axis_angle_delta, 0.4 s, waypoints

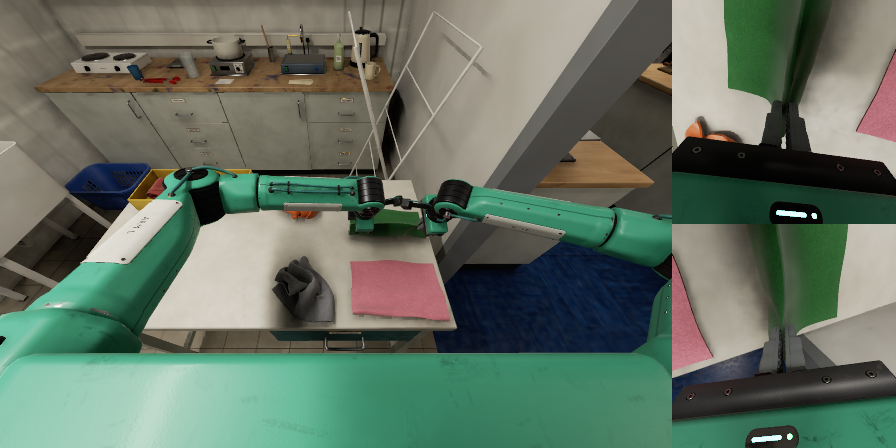R 575 -279 941, 34 0 -94, 94 1 34, 4. L 585 -81 940, 33 0 -94, -94 0 -33, 6. Base. Head 0 52. Camera 131 -2 1516, 62 0 -79, 0 -100 0

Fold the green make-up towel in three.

right position: -2.0 0.0 -1.8; rotation: 0.04 1.00 -0.03 2.1; gripper: 0.0
left position: -2.0 0.0 -1.7; rotation: -0.18 0.97 -0.17 2.3; gripper: 0.7
base: 0.0 -0.1 0.0
head: 0.1 0.0
